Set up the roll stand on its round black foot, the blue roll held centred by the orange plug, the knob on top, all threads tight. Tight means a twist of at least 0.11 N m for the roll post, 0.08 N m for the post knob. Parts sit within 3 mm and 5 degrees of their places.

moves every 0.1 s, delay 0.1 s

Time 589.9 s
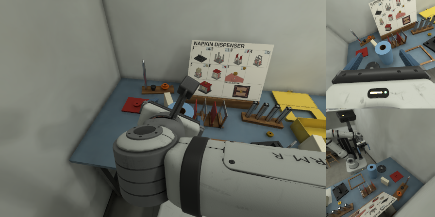C545 R510568320523551583591519463110e583520240

hold
R500498500
R500494500e500495500
R500489500e500488500
R500483500e499481500
R500479500e500478500
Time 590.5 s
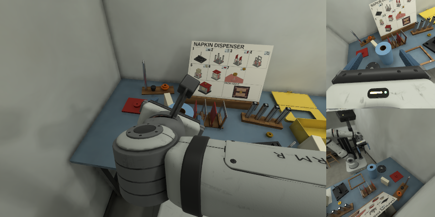C545 R510568320523551583591519463110e583519240

R500474500e500477500
R500471500e501478500
R500473500e501478500
R500477500e500478500
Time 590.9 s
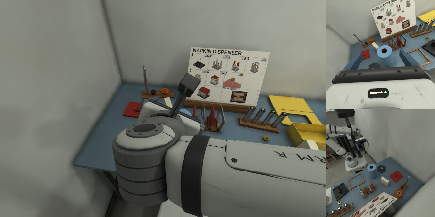C545 R510566320523551583591519463110e583520240

R500478500e500478500
R500479500e500478500
R500478500e500478500
R500479500e500478500
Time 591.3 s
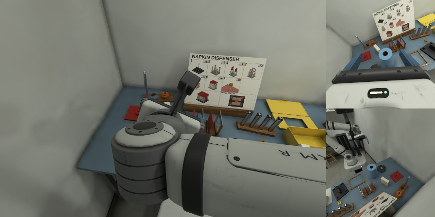C545 R510566320523551583591519463110e583519240

R500478500e500478500
R500479500e500478500
R500478500e500478500
R500478500e500478500
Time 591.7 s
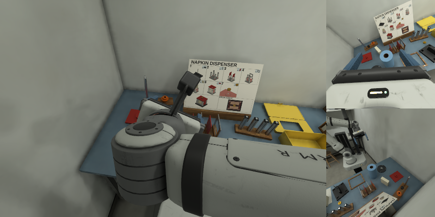C545 R510566320523551583591519463110e583520240

R500478500e500478500
R500478500e500478500
R500478500e500478500
R500479500e500478500
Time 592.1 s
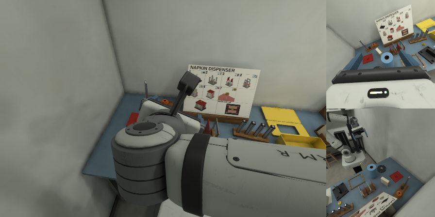C545 R510566320523551583591519463110e583520240

R500479500e500478500
R500479500e500478500
R500481500e499478500
R500487500e499480500
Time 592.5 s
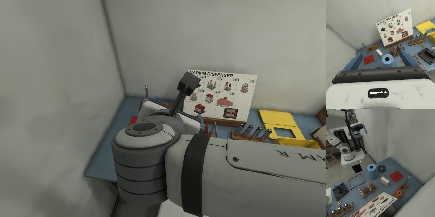C545 R510566320523551583591519463110e583520240

R500493500e499488500
hold
hold
hold
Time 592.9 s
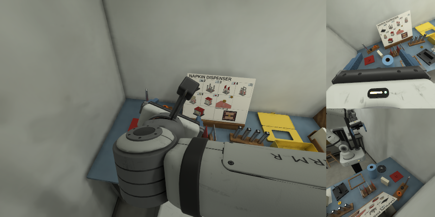C545 R510568320523551583591519463110e583520240

hold
hold
B502500504
B507500516
B514500534
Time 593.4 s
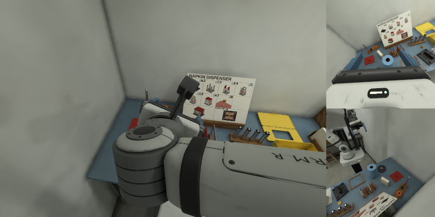C545 R510568320523550583591519463110e583520240

B520501554
B526501572
R499500500 B531501588
B534502599
